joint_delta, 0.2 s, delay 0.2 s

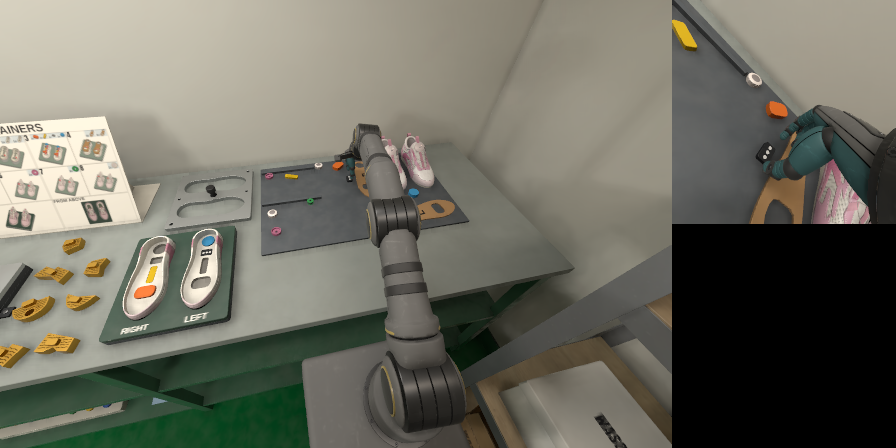R joints 4 57 -7 41 13 46 -10, 711 -55 864, 0 1 -100, 100 -3 0, 24, tips 12 14 105, 13 65 106, 6 37 62. Torso joints 420. Base. Head -12 48. Camera 17 142 1391, 65 -14 -74, -21 -98 0

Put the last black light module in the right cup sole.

R492504496529496467506500t500500500i500500500m500500499 B500500500
